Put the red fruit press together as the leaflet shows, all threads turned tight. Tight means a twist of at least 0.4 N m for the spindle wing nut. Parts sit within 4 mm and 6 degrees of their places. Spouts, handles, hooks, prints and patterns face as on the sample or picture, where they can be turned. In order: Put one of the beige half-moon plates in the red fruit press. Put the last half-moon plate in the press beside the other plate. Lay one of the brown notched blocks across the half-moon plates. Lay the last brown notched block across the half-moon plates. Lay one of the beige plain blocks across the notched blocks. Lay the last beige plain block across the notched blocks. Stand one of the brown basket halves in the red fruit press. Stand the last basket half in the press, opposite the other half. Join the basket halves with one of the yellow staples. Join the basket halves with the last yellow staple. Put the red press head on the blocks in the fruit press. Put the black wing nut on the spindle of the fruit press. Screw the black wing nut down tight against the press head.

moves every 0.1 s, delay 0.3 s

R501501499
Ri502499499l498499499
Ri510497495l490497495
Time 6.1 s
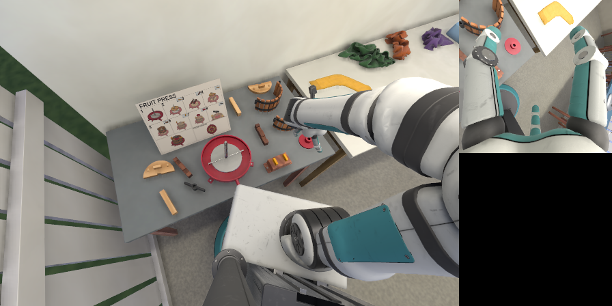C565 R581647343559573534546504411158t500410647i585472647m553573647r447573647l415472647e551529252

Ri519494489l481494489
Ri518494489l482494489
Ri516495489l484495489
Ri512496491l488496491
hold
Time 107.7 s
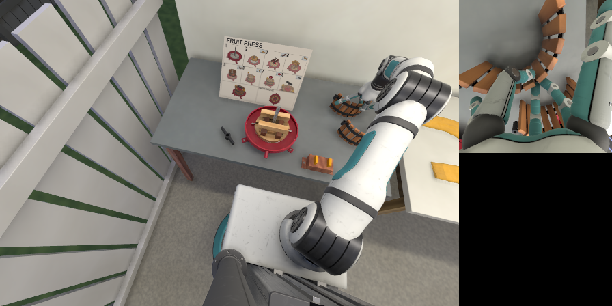C565 R663689399520598509513507401013t500487647i612464630m509512647r491512647l387464629e597586317

Rt500523483i496501503m488483485r513482485l506502505
R500500499t500530475i493502506m483477478r517476478
R500496499r516477479l506502505
R500491499i494502505m484478480l506502505
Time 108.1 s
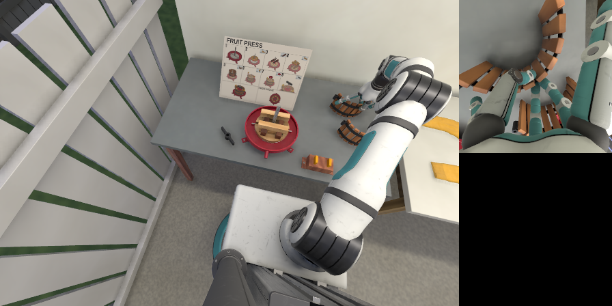C565 R663689399520598509513507401008t500489647i612464630m507510648r493510647l387464629e598586317

R499483499t500528477i494502505l506502505
R499476499i494502505m485478480l506502504
R499474500i495502504l506502504
R500479499i498501501r515477480l507502504
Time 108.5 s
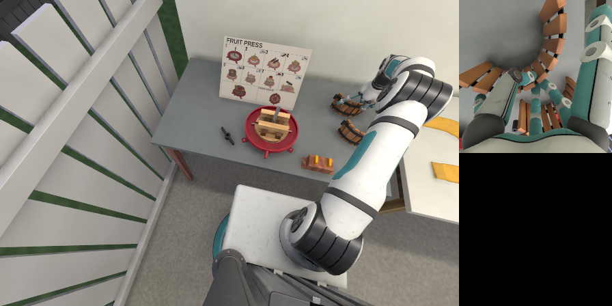C565 R663687399520598509513507401005t500491645i605466636m506509646r494509646l394466635e597585317

R500488499l507502504
R500496499
Rl506502503
hold
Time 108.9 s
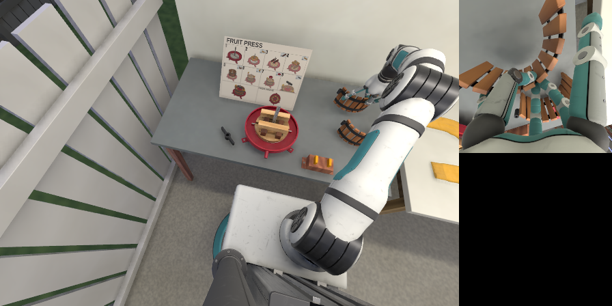C565 R663677399520598509513507401005t500491645i600468640m506509646r494509646l402468640e596580315

hold
hold
R499500499
hold
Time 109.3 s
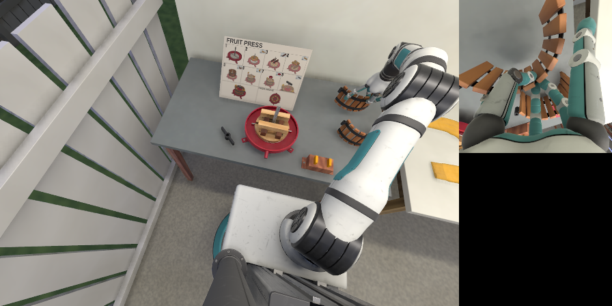C565 R663676399520598509513507401005t500491645i595469643m506509646r494509646l409471644e596580315

hold
R499499499
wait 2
R492493499500494500500
R484485499500488500500
R475475499499482500500
R468469499498477500500
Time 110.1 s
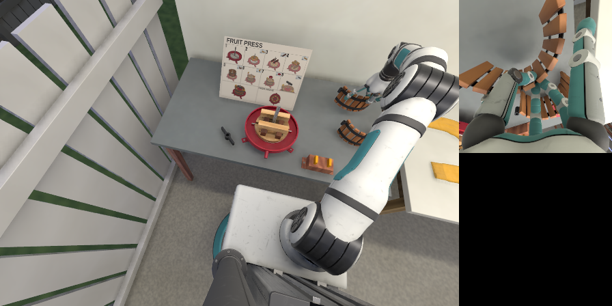C565 R663676399520598509513507401005t500491645i595469643m506509646r494509646l410471645e596580315

R463465499499473499500
R462464498499472499500
R462463499499472498500
R462464499498472498500
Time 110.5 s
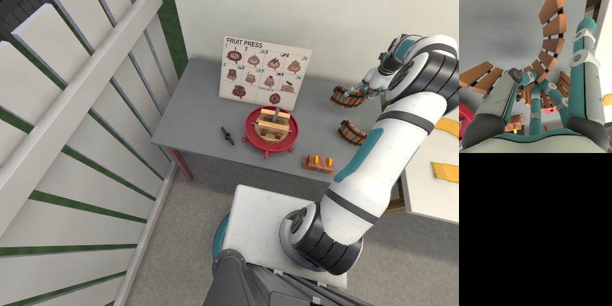C565 R652666399517598512539505408005t500490645i595469643m506509646r494509646l410471645e590569312

R462469499498472499500
R462476499497471499500
R462485500496471500500
R461492500495471500500
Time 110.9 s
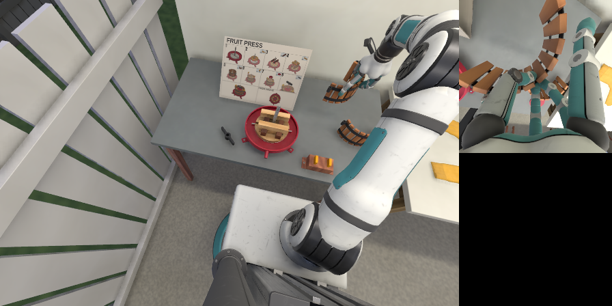C565 R636650399514597517574501433005t500491645i595469643m506509646r494509646l410471645e581555305

R462497499495470501500
R461498499495470502500
R461500499495470502500
R461500500496470502500
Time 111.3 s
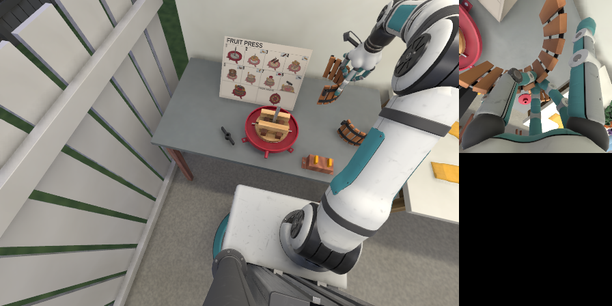C565 R618643400508598516596497471005t500490645i595469643m506509646r494509646l410471645e574550301

R461500500497470503500
R462500499497470503500t500528478m486477481r514476480l501500501
R462500499498470504500
R461500499499470504500
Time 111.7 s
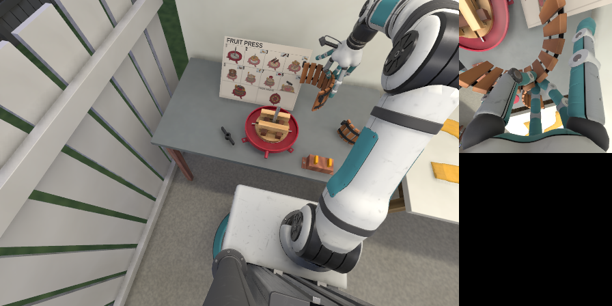C565 R601642400499599511598499518005t500490645i595469643m506509646r494509646l410471645e569549302

R461500499499470504500
R462499499500470505500
R462500500500471506500
R463502500501472505500
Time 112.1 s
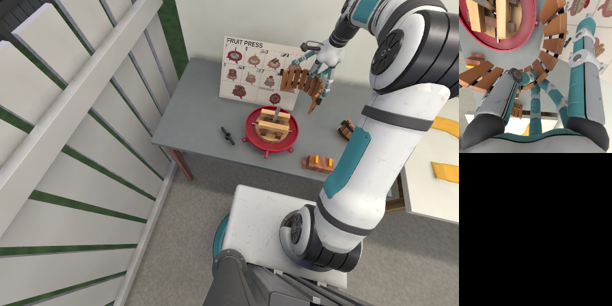C565 R583643400491599505580504560005t500490646i595469643m506509646r494509646l410471645e564548303

R468509499501475505500
R475517498501480504500
R484530499501487503500
R492539498501493502500
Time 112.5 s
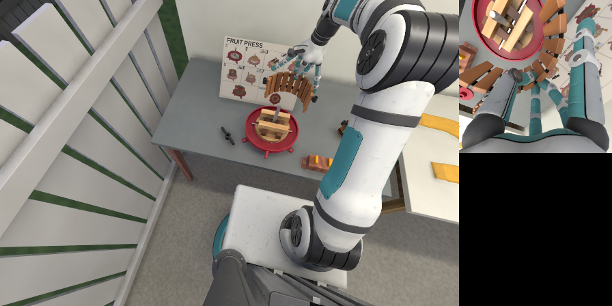C565 R565643400483599500545508589005t500490646i595469643m506509646r494509646l411471646e560549305

R498542497
R500537497
R500527496
R500517496
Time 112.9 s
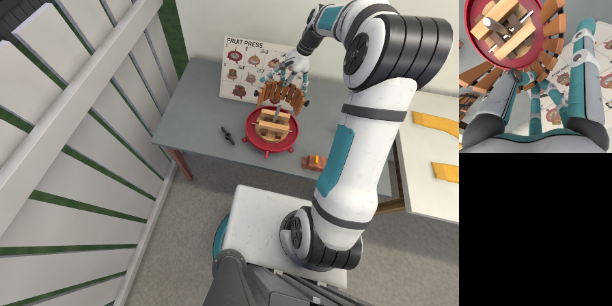C565 R557655400479598497524508597005t500490646i595469643m506509646r494509646l411471646e559553310

R501508497
hold
hold
hold
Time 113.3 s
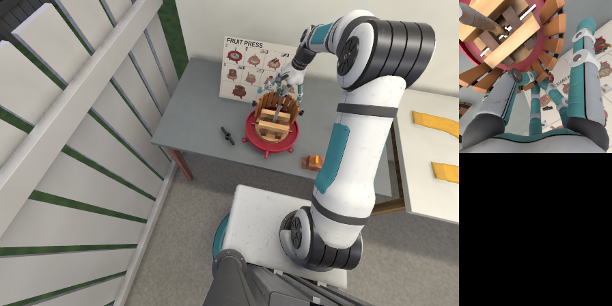C565 R557668399479598497524508597005t500490646i595469643m506509646r494509646l411471646e559557313

hold
hold
R501499499
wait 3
R501501497499500500500
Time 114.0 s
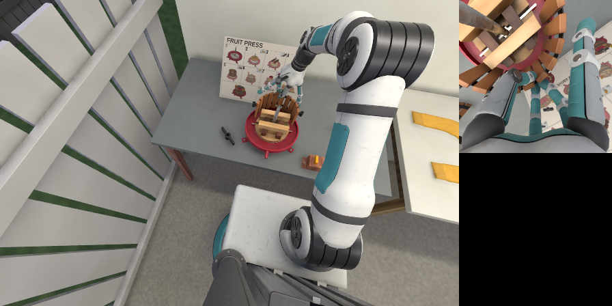C565 R557668399479598497524508597005t500490646i595469643m506509646r494509646l411471646e559557313

R501504495
R500507494499499501500
R500509494
R499511493
R499511493
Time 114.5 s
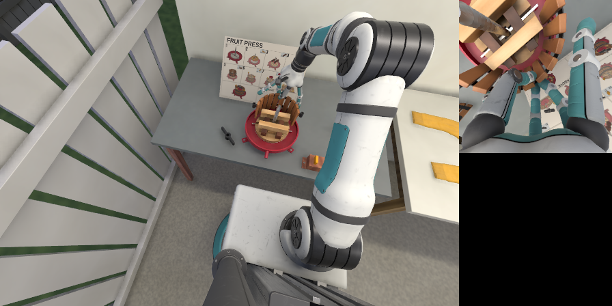C565 R557669398479598496524509597005t500490646i595469643m506509646r494509646l411471646e559557313

R499510494
R500509495
R500507497
R501505498
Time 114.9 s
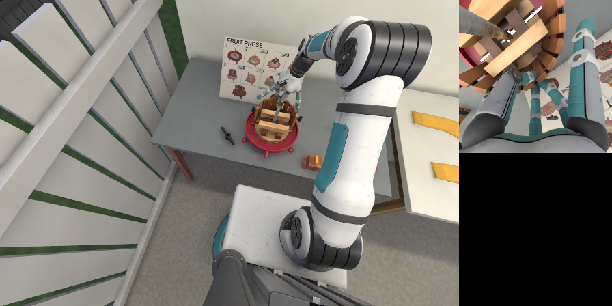C565 R556674396478598496523509597005t500490646i595469643m506509646r494509646l411471646e559557314

hold
hold
hold
R500501499t500522484i504499498m489482486r510481485l500500499
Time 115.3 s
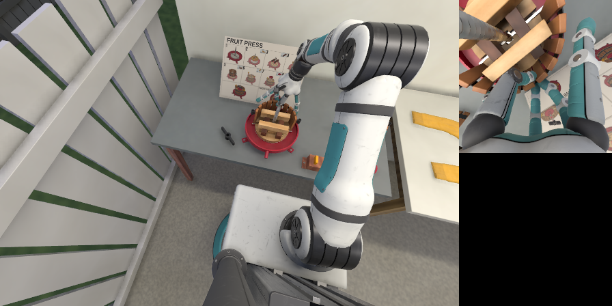C565 R556677395478598496523509597005t500490646i595469643m506509646r494509646l411471646e559558315

Rt500508495i501500499m496494496r504493496l500500499
Rt500499500i499500500m500501500r500501500l499500500
R501501499i499500501m500501500l499500500
Rm500501500r500501500
Rt500500499m500501499r499501499
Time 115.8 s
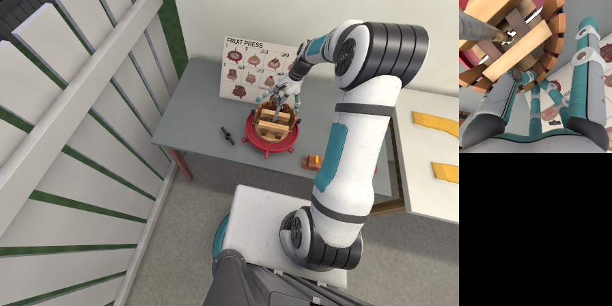C565 R556677395478598496523509597006t500489646i596469642m507509646r494509646l411471645e559558315

Rt500497499i502499499m502502499r498502499l496499498
Rt500493500i507498495m504505500r496505500l490497494
Rt500493500i508497494l487496492
Rt500496501i511496491l487496492
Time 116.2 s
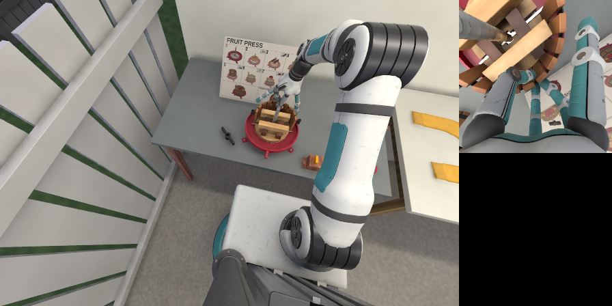C565 R556677395478598495523510597010t500487646i596469643m508511646r492511646l410471645e559558315

R501499499l488496491
R501494499i508498494l490497492
R501488499l495498496
R500482499i504499497l497499498
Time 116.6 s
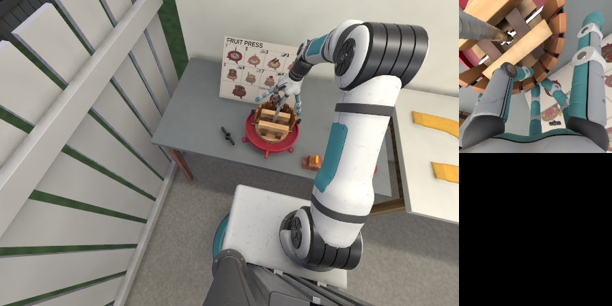C565 R556677395478598495523510597022t500481646i603466638m511515646r489515646l396466637e559558315

R502480498501500499500t500498500i504499496m501502500r499501500l496499496
R510485495503500498500t500495500i504499496m503504500r497504500l497499497
R521492491505500496500
R534494486508499493500i505498495
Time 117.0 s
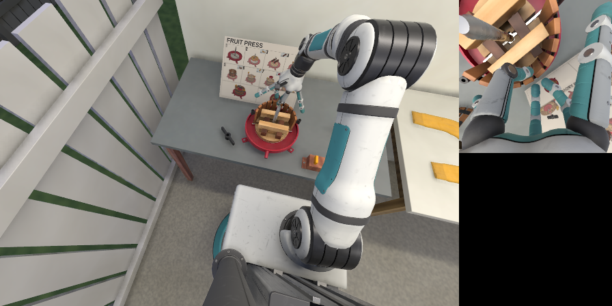C565 R556671395479598496523509597023t500481647i608465633m511516646r489516646l390464632e559556313

R542493482511498491500r499501500l496499496
R547492479513498489500
R550492478513498489500i502499498l497499497
R551493479511498489500i502499498
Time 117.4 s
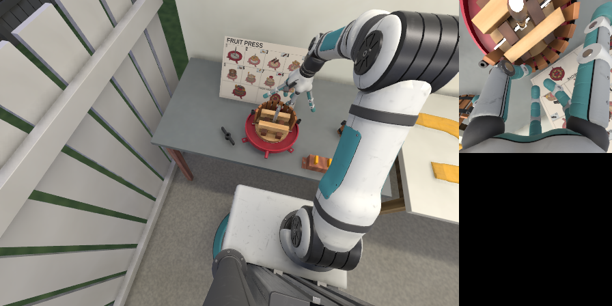C565 R568666391487599506522498597032t500476647i609465633m514519646r486519646l389464631e560550306

R551495480508498490500
R551497480505497491500i504499496
R551499480503497493500
R551501479501498493500
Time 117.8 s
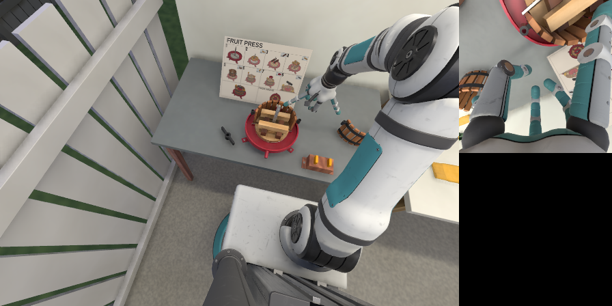C565 R590663383502597523517477596032t500476647i609464633m514520646r486519646l389464631e564541293

R551501480501498493500
R551503480501498494500
R550507480500498495500
R549512480500498495500
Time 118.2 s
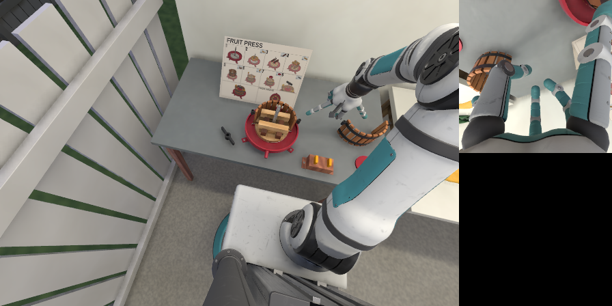C565 R613662374511595527510471595032t500476647i609465632m514520646r486519646l389464631e569539287

R549516481500497496500
R549518481500497497500
R547520481500498497500
R542520483500498496500
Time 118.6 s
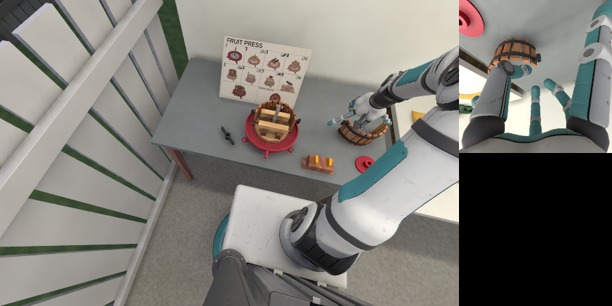C565 R635666365517594529504470595032t500476647i609465632m514520646r486519646l389464631e576541286

R536520486500498497500
R525517490500499498500
R514513493
R505507496
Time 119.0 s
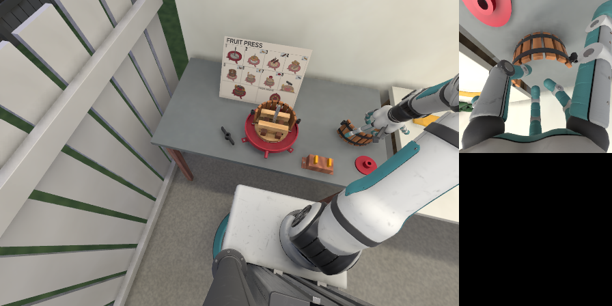C565 R655675358520594529499470595032t500476647i609465632m514520646r486519646l389464631e588547287

hold
R499500500
hold
hold
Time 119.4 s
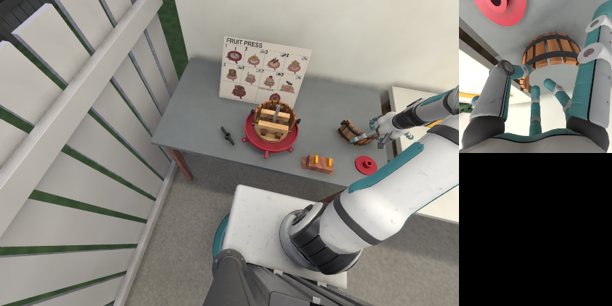C565 R660679356521593529498470595032t500476647i609465632m514520646r486519646l389464631e593551289

hold
hold
R498501500
hold
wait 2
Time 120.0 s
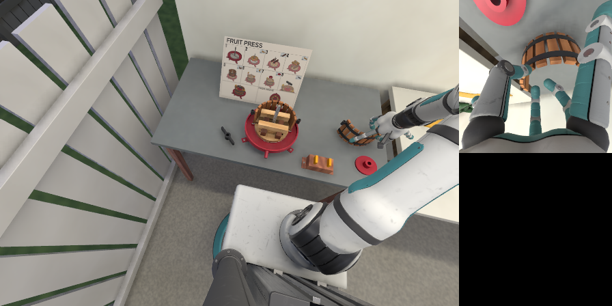C565 R660679356521593529498470595032t500476647i609465632m514520646r486519646l389464631e593551289

R500504498
R500509498
R500515499
R499517500
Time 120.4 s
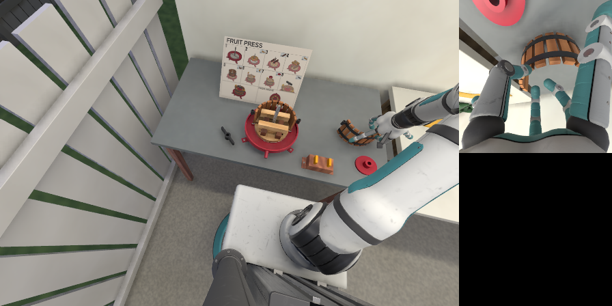C565 R660679356521593529498470595032t500476647i609465632m514520646r486519646l389464631e593551289

R499516499501500499500
R499513499
R500509499
R500506499
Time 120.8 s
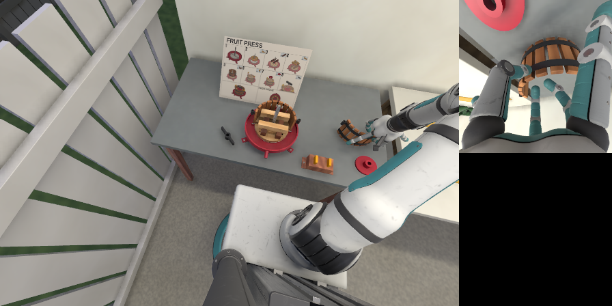C565 R660686356521593529498470595032t500476647i609465632m514520646r486519646l389464631e595553291

R500504499
hold
hold
Rt500502500m499499500r501499500l499499498
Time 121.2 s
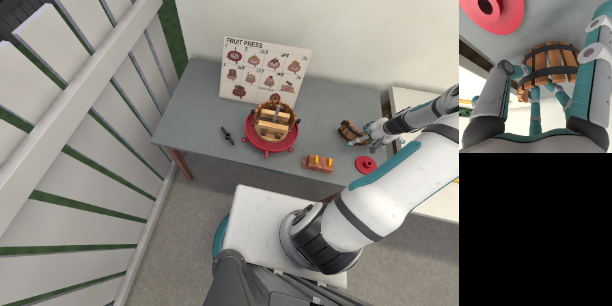C565 R660689356522593530498470595032t500476647i609465632m514520646r486519646l389464631e597555292

Rt500505500m497496500r503496500
Rt500505500
Rt500505500m497496500r503496500
Rt500505500m497496500r503496500
Rt500505500m497496500r503496500
Rt500505500m497496500r503496500
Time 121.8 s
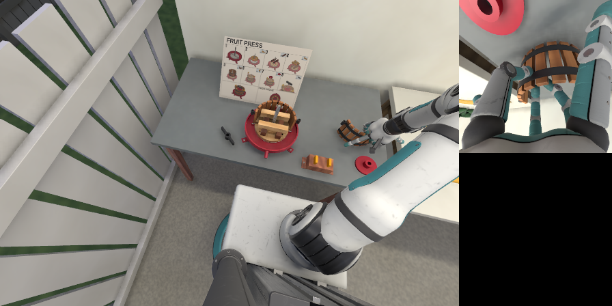C565 R660689356522593530498470595025t500480647i609465632m512517647r488517647l391464633e597556292

Rt500505500m497496500r503496500
Rt500505500m497496500r503496500
Rt500500499m497495500r503495500
Rt500512493i502499498m494491494r506491494l497499497
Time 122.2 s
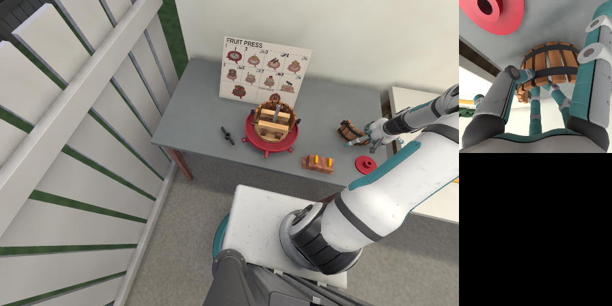C565 R660689356522593530498470595015t500485647i609465632m509513647r491513647l391464633e597556292

Rt500523483i499500500m488483485r512483485l499500500
R499500499t500528480i496501503m487481482r514481482l503501502
R500496499t500521485i495502504m490485487r510484487l505502504
R500491499t500520486i496501503l506502505
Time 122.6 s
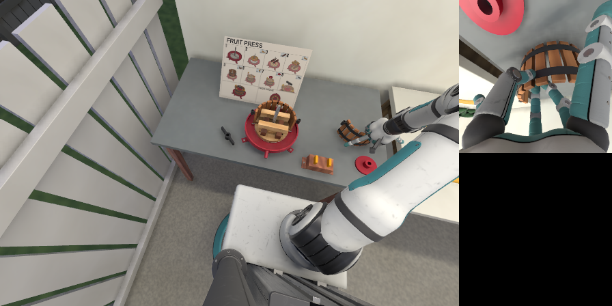C565 R660689356522593530498470595009t500487647i609465633m507510648r493510648l392465633e597556292

R500483499i498501501l506502504
R499476499i499500500r509484488l506502504
R499475499t500523484m489483486r510482486
R499480499t500525481m487481484r512480483l506502504
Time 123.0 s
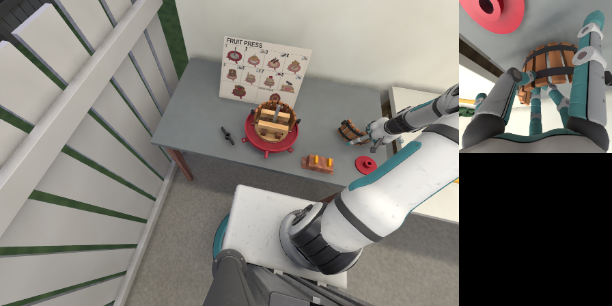C565 R660688356522593530498470595005t500490645i601467639m506509645r495509646l395466636e596555291

R499489499t500528478m486479481r513478480l506502504
Ri504499497r513478481
R500500499l502501501
Rt500527479m486479482
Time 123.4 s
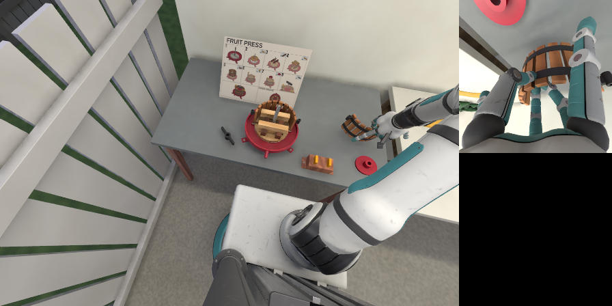C565 R660678356522593530498470595005t500490645i596469643m506509645r495509646l402468641e592550288

hold
Rl501500500
R496496499
R489488499r512478481l502501501
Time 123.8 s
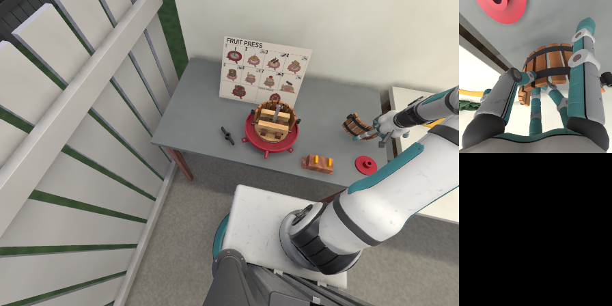C565 R660677356522593530498470595005t500490645i595469643m506509645r495509645l407470644e592549288

R482477498500501500500l503501501
R475468497500502501500
R469463497
R467460497500502500500
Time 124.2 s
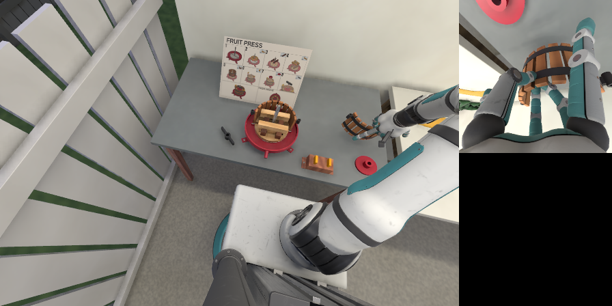C565 R658675356522593530498470595005t500490645i595469643m506509645r495509645l408470644e590548286

R467459497500502500500
R467459497500502501500
R467459496500502501500
R466458496500502501500
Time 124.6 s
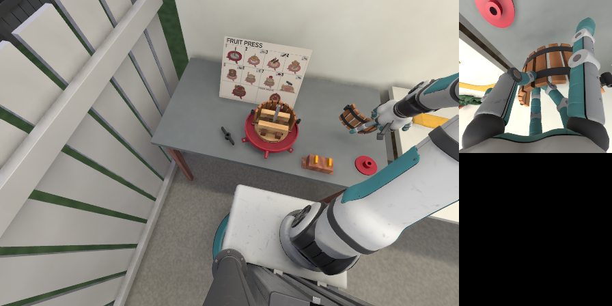C565 R646659355522593529501470595005t500490645i595469643m506509645r495509645l411471645e577538278

R465461496500502501500
R463466497500502501500
R459475497499502501500
R455485496499503500500
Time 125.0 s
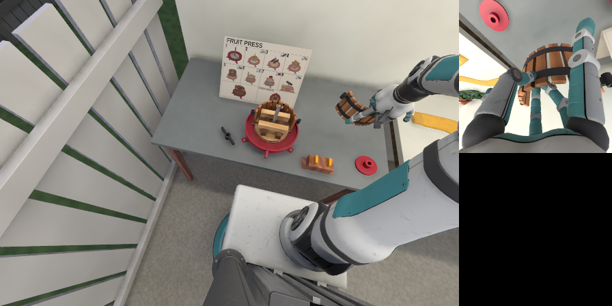C565 R631640353522593528504470595005t500490645i595469643m506509645r495509645l411471645e563532266

R451493495499503500500m487479482r511477481
R448497495499503501500
R447500495499503501500
R448501496499503501500
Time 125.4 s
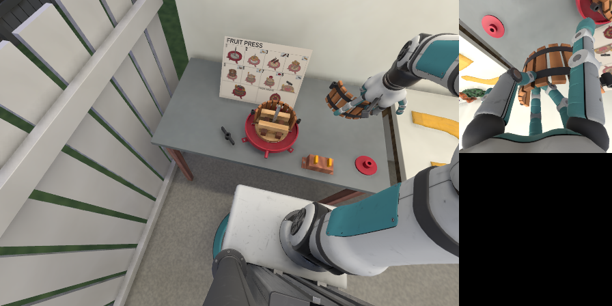C565 R613629352523594526508471595004t500490645i595469643m506509645r495509645l411471645e553529255

R448501496499503501500
R447501495499503500500
R447501495499504500500
R447501496499504501500
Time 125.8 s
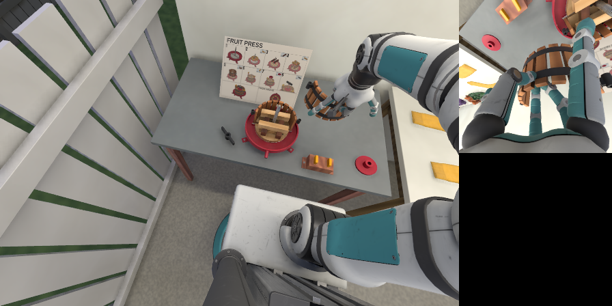C565 R590628350525594523513473595004t500490645i595469643m506509645r495509645l411471645e549529246

R448501496498503501500
R449502496498503501500
R454509496499503501500
R464518497
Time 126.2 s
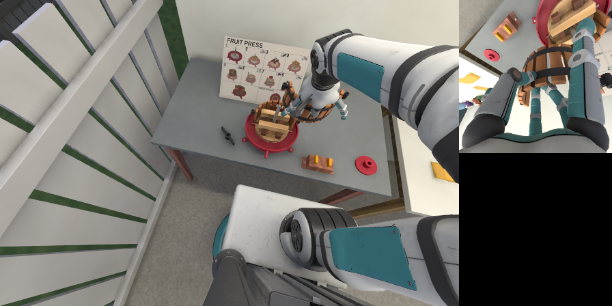C565 R566628349527594520518474595004t500490645i595469643m506509645r495509645l411471645e551530243

R476530498499501501500
R488542499
R497550500
R500552500
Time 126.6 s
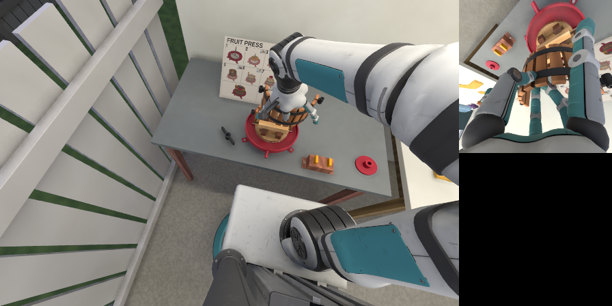C565 R546631347528595517522476595004t500490645i595469643m506509645r495509645l411471645e552529247

R501550500
R501544500
R501534501
R502523501
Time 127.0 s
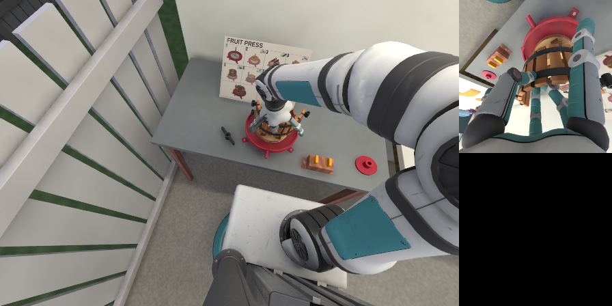C565 R543652347527595516523477595004t500490645i595469643m506509645r494509645l411471645e548530261

R502512501
R501504500
hold
hold
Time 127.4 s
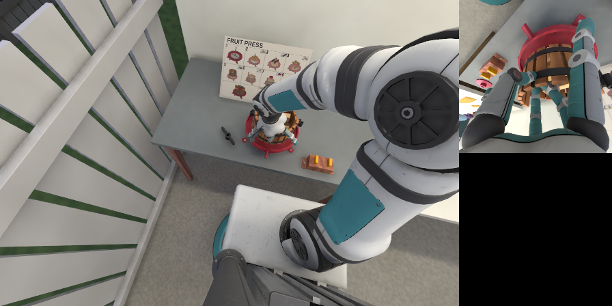C565 R543668347527595516523477595004t500490645i595469643m506509645r494509645l411471645e544532273

hold
hold
R502500499m488479483r510476481
hold
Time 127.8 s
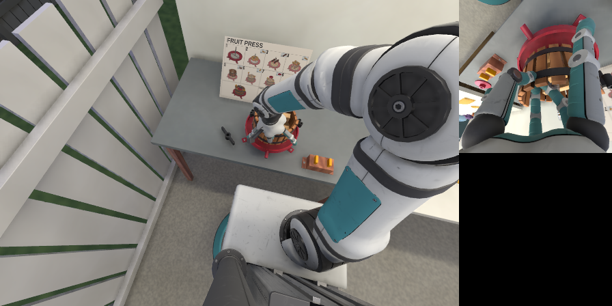C565 R543669348527595516523477595004t500490645i595469643m506509645r494509645l411471645e544533274

hold
hold
R501502500500500500500
R501505502499499500500
R502508504
